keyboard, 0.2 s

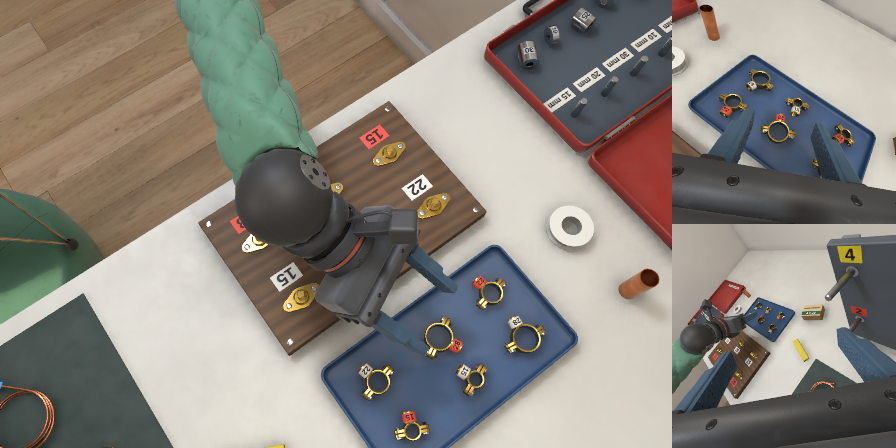R -267 417 -65, 86 49 9, -8 31 -95, 110. L 94 624 141, 70 61 -37, -47 0 -88, 63. Camera 708, -1 93 36, 100 1 0

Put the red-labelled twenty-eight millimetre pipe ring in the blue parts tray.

L> a16 r31 w9 z40
